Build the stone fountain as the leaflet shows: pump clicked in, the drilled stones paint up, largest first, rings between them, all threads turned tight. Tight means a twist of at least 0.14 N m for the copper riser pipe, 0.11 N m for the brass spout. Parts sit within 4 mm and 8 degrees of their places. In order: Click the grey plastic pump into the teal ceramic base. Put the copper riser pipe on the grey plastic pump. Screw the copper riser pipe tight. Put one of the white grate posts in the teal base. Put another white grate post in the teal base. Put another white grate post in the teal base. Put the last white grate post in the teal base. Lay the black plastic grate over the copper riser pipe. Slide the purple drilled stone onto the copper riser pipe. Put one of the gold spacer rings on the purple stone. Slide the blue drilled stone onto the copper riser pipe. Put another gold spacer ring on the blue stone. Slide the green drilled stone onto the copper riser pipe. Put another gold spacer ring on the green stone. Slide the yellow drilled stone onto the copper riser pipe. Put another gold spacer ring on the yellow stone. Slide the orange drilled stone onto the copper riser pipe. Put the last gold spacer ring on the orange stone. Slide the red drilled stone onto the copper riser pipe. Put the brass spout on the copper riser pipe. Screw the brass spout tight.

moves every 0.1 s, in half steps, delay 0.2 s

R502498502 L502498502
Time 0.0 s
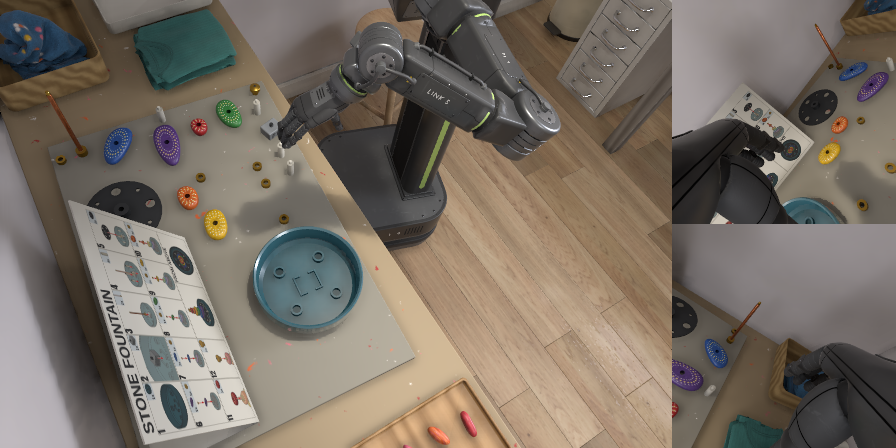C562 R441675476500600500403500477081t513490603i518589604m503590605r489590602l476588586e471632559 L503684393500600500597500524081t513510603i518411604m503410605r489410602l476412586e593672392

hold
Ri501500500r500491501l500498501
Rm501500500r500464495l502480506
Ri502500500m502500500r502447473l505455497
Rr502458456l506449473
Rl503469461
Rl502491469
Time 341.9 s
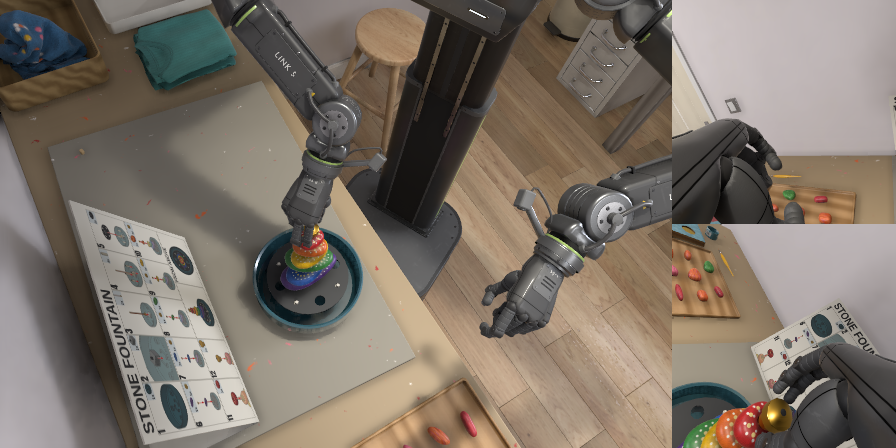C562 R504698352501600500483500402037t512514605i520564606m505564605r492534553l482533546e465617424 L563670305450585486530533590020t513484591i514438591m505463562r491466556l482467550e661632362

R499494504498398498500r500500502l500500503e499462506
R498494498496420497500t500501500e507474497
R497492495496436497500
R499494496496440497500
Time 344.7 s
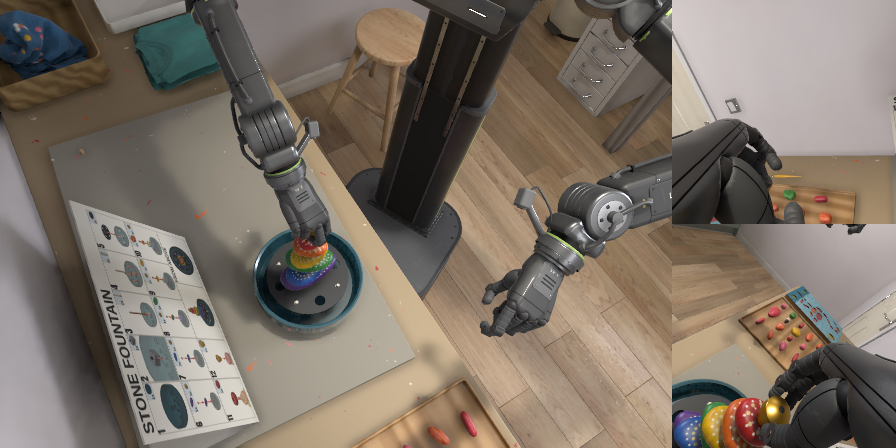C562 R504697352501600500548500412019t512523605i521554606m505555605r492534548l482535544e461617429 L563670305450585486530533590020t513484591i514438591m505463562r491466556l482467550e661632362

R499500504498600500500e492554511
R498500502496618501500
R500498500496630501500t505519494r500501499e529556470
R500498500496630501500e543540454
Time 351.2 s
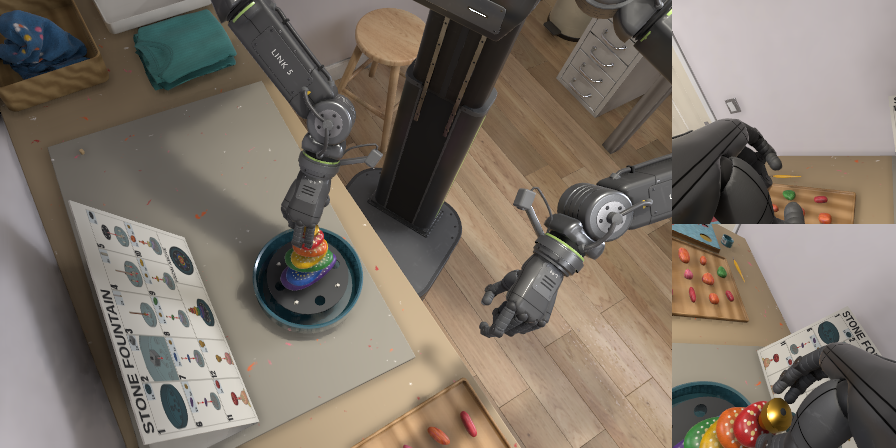C562 R504698352501600500490500400037t512515604i520564606m505564605r492534552l482534547e465614425 L563670305450585486530533590020t513484591i514438591m505463562r491466556l482467550e661631362

R500494500497422495500r500500502l500500501
R497490495492446497500l500500501
R497492495494456499500r500500502
R498496498496452499500r500500501l501500501
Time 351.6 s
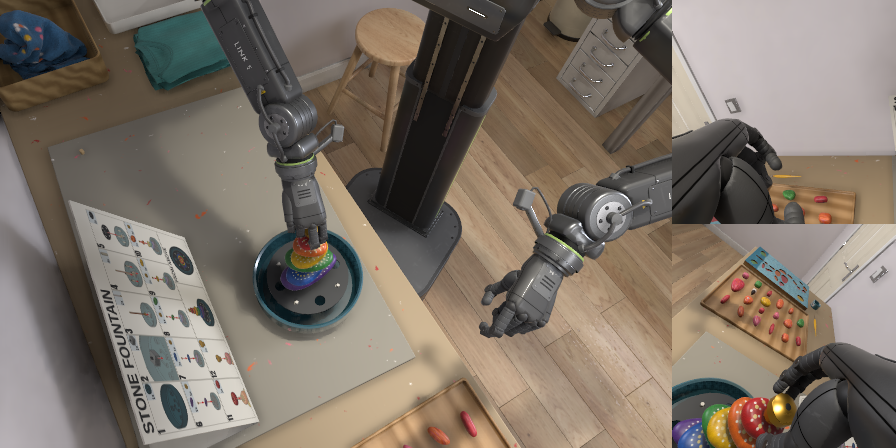C562 R504698352502600501540500408037t512515604i520564606m506564605r492534554l481534548e466608425 L563670305450585486530533590020t513484591i514438591m505463562r491466556l482467550e661631362

R500498502498434500500
R495498505500412500500
R495498505500390498500l500499501e510612499
R499498506501374496500t500501500i500497499m500499500
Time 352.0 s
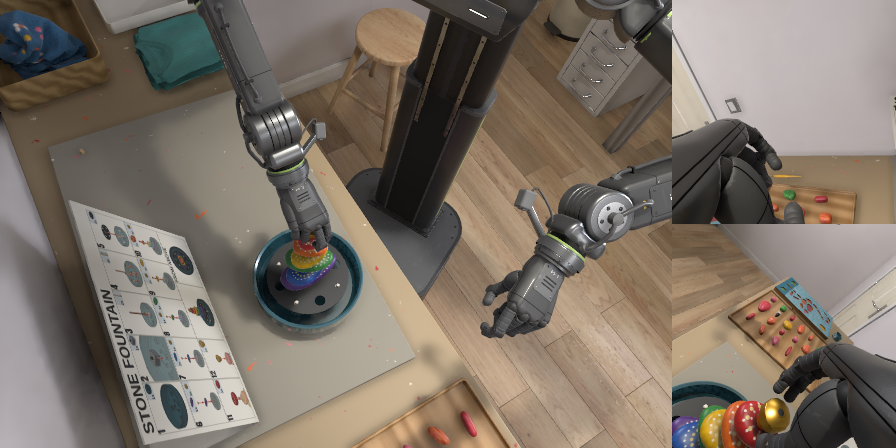C562 R504698351501600500562500421037t512515604i520564606m506564605r492534555l482534549e461621429 L563670305450585486530533590020t513484591i514438591m505463562r491466556l482467550e661632362

R503498505499376494500t500505500i500493499m500495500
R506496503499390494500
R503496505499422496500t500505500i500496500m500495500e562518446
Rt500504500i500501500m500495500
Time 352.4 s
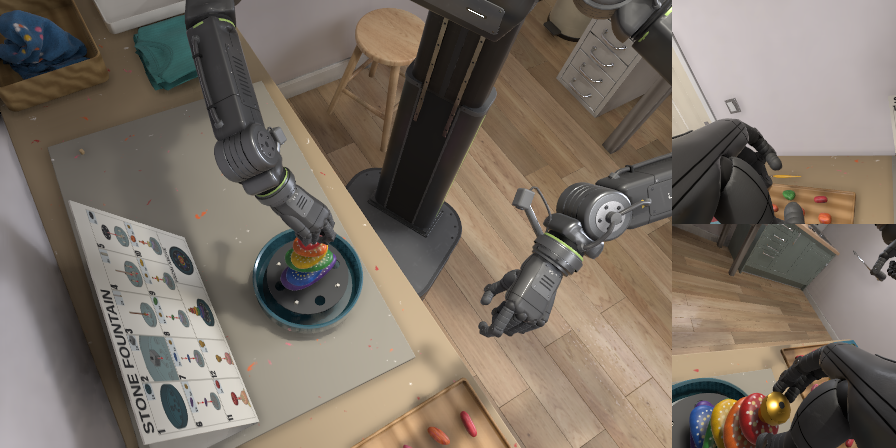C562 R503698351501600502597499474031t512517604i520560605m506561605r492534555l482533550e468634423 L563670305450586486530533590020t513484591i514438591m505463562r491466556l482467550e661632362

R499498506498480500500t500504500m500495500
R499500504500492502500t500504500m500495500
R499500504t501500500m500499500
Rt501506499i499497500m500497499r500500499l500500499
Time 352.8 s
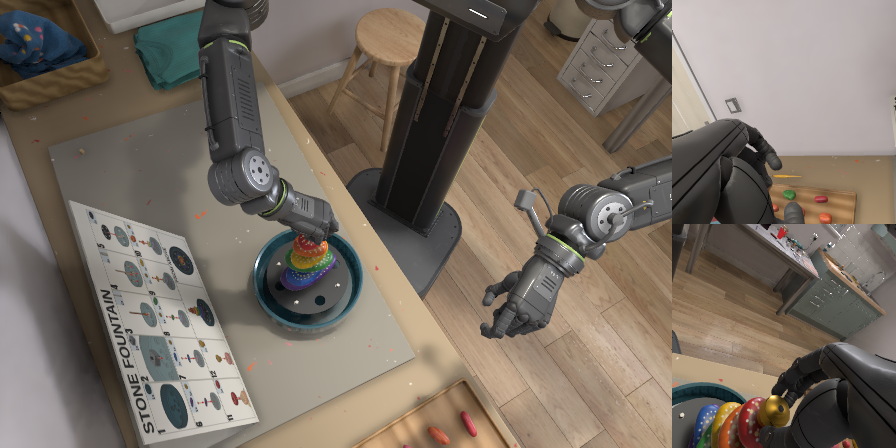C562 R504697351503600502600497500024t512521605i520559605m506556606r492534555l482533550e473634419 L563670305450585486530533590020t513484591i514438591m505463562r491466556l482467550e661631362

Rt501512497i499494499m499494497r500500497l501500498
R499500504500518500500t501516495i499492498m499492496
R499500504500542500500t501514496l501501498
R499498504500574502500t501512497i500495499m500493498r500500498l501500498e444482551
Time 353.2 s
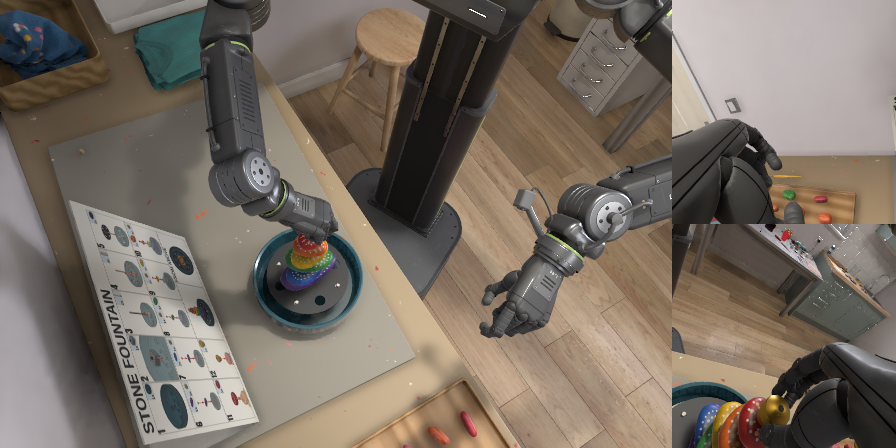C562 R504697351502600502600498501021t513523604i520557605m505555605r492534554l482533549e473634419 L563670305450585486530533590020t513484591i514438591m505463562r491466556l482467550e661631362

R499498506498600502500r500500498l500500498
R499498506498616500500t501513496i499495499r500500498l500500498e440448554
R501498504498620498500t501515495i499494498m500492497r500500498l500500498
R501498504497610495500t502517495i499493499m500491497r500500498
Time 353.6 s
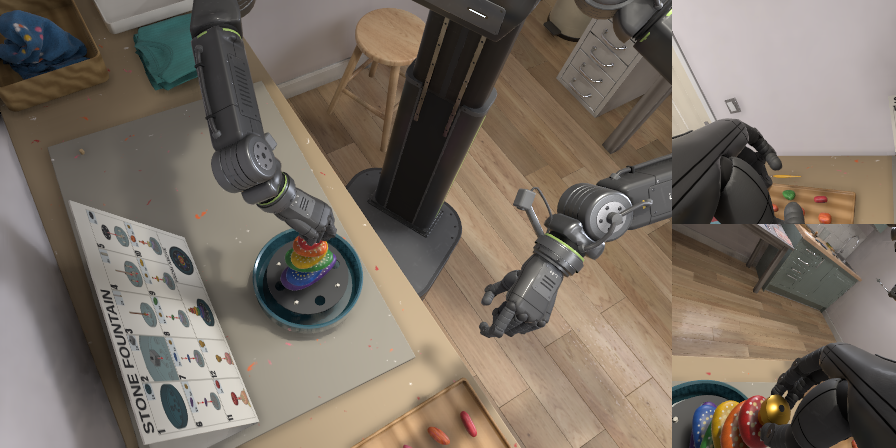C562 R503698351500600502592501461020t512523604i520557605m505555605r492534551l482533546e463630427 L563670305450585486530533590020t513484591i514438591m505463562r491466556l482467550e661631362

R501498504497592495500r500500498l500501498e508396487
R501498504497568495500r500501498e521412477
R501498504499546496500i499493498
R501498504500528498500
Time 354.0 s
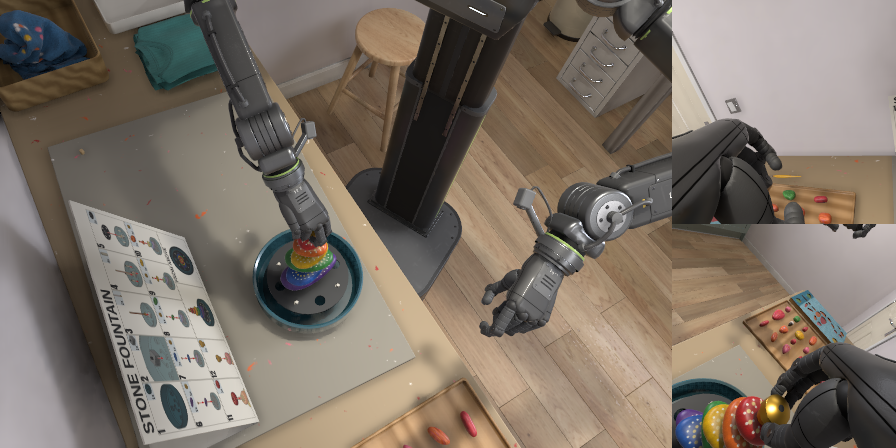C562 R503698351501600500555500417020t513523604i520556605m505555605r492534549l482534544e462614427 L563670306450585486530533590020t513484591i514438591m505463562r491466556l482467550e661631362

R501498504500516498500t501516495i499494498m499492497e502494498
R501498504500510500500t501507499i499497500m500497499
R501498504500508500500t501500500i500501500m501500500e488522510
R501498504500508500500t500499500i500501500m500501500e488524510
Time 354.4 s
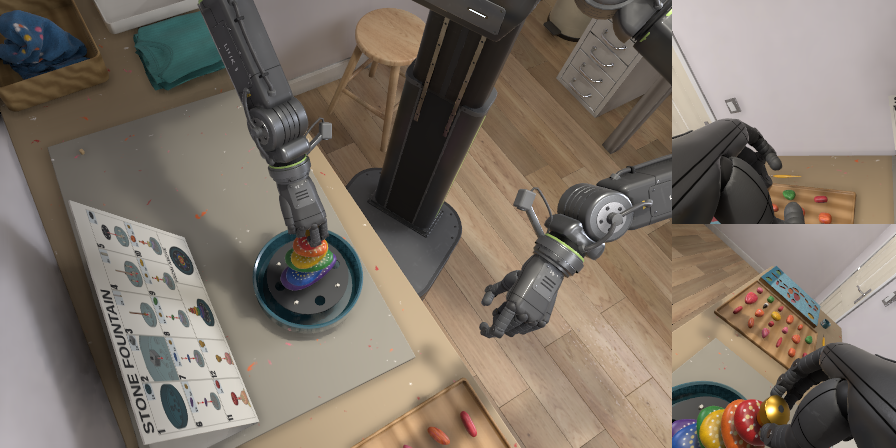C562 R504697351502600500541499409020t512523604i520556605m505555605r492535548l482534543e464610426 L563670305450585486530533590020t513484591i514438591m505463562r491466556l482467550e661631362

Rt500499500i500502500m500502500e488526510
R499500504500500500500t500499500i500503500m500502500
R499500504498492500500t501497500i500504500m500504500
R499500504500478500500t501493500i500505500m500507500r500500502l500499503e495518505
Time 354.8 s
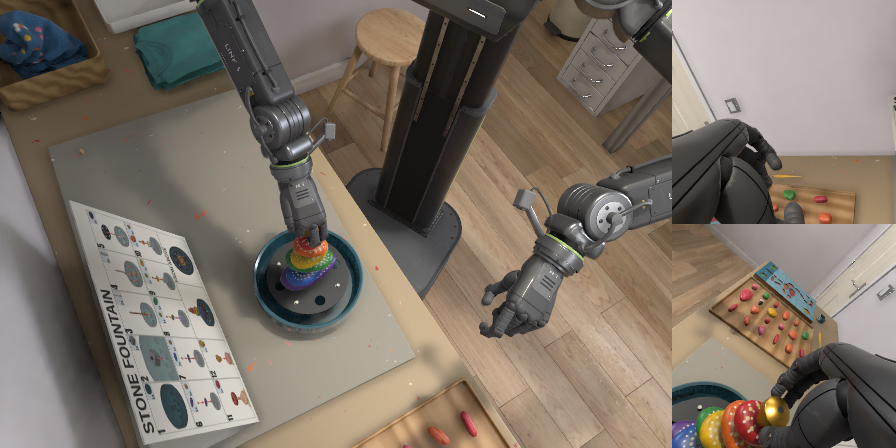C562 R504697352502600500538499408025t512520605i520559605m506557605r492535548l482534543e462614428 L563670305450585486530533590020t513484591i514438591m505463562r491466556l482467550e661631362

R499500504500462500500t501495500r500499505
R500500502500440500500l500499505
R500498502500418500500r500500502
R499498504498394498500r500500502l500500503
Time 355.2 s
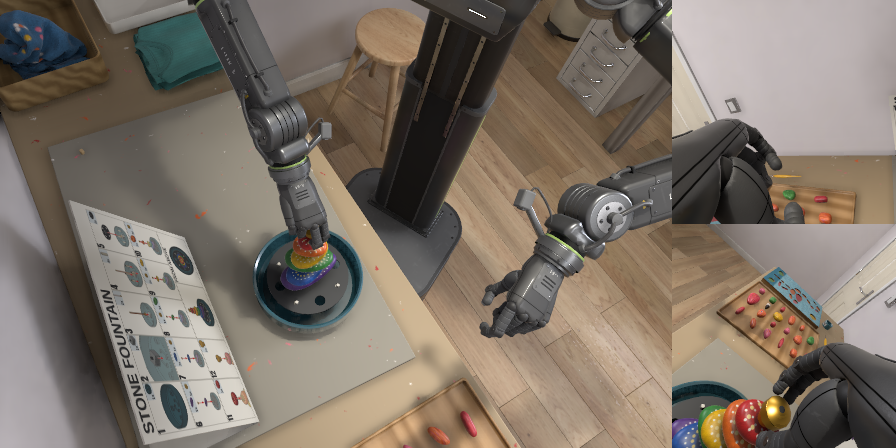C562 R504698351501600500550500413036t513515605i520563605m506563606r492534551l482533546e461618429 L563670305450585486530533590020t513484591i514438591m505463562r491466556l482467550e661632362

R499498504499376496500t500503500i500499500m500498500r500500503e541588467
R501498504499376494500t500506500i500495500m500494500
R506496503499388494500
R505496505499420496500t500505500i500495500m500494500
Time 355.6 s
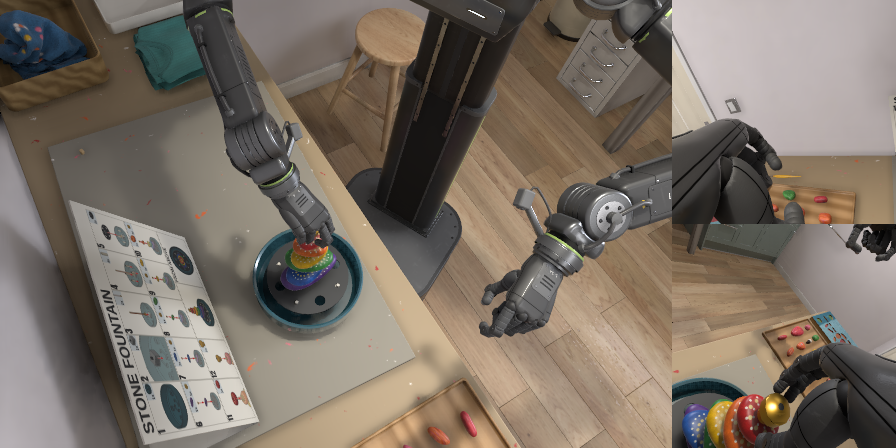C562 R503698351501600502592500461032t513517605i520562605m506562606r492534555l482533550e465633426 L562670305450586485530533590020t513484591i514438591m505463562r491466556l482467550e661631362

R503496505498454498500t500505500i500495500m500494500
Rt500505500i500495500m500494500
R499498506500492502500t499500500i500497500m500499500
Rt500507498i499498499m500497498
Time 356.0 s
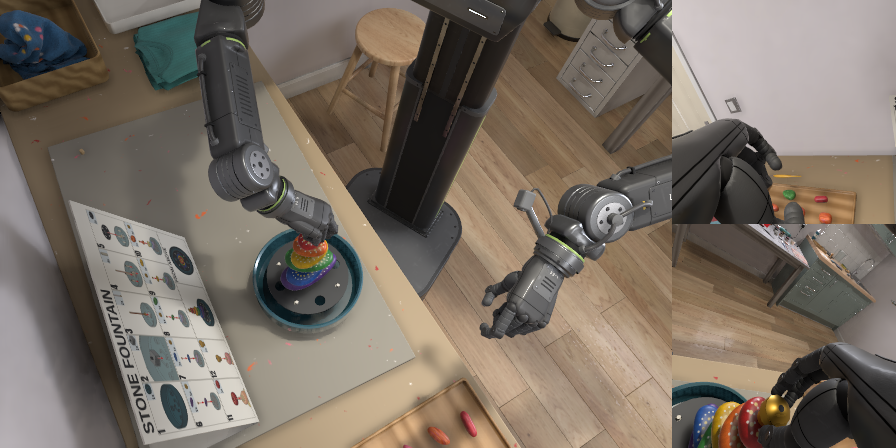C562 R504697351503600502600497494022t513521605i520557606m506555606r492534555l482533550e471636421 L563670305450585486530533590020t513484591i514438591m505463562r491466556l482467550e661631362

Rt501514496i499495498m499494497r500500498l501500498
Rt502520494i499492498m499491496
R499498504500518500500t501518494r500500497
R499498504500542500500i499491497m500490496l500500498
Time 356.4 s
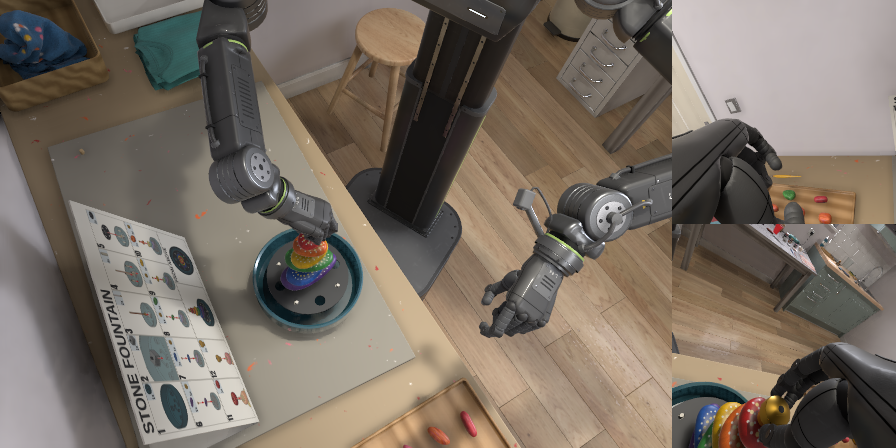C562 R504698351502600502600498496021t513523605i520556605m505555605r492534554l482533549e472635420 L563670305450585486530533590020t513484591i514438591m505463562r491466556l482467550e661631362

R499498504498574500500r500500498e449484545
R499498504498600500500r500500498l500500498
R499498504498614500500e444446551
R499498504498618500500t503518494r500500498l501501498
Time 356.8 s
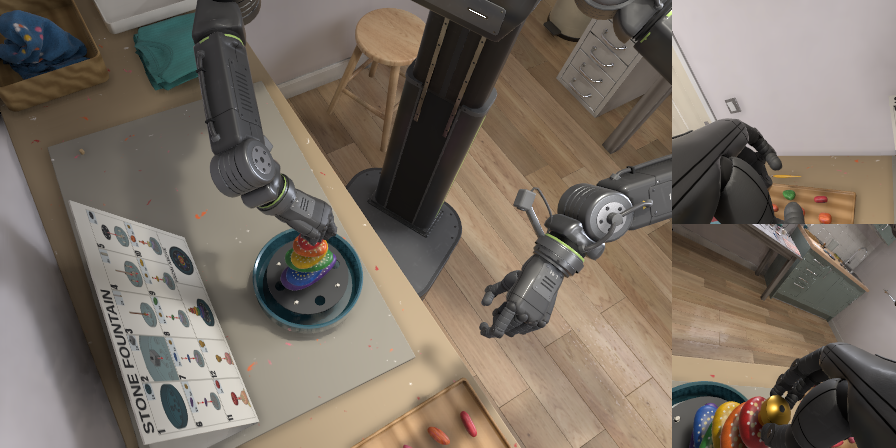C562 R504698351501600502596499471019t512523604i521556605m505555605r492534552l482533547e465633426 L563670305450585486530533590020t513484591i514438591m505463562r491466556l482467550e661631362

R501498504498608498500
R501498506497592495500i498491498m500491497r500500498l500501498e501410490
R503498508499582496500e496462499
R503498507499582496500e493506509 Le496502497
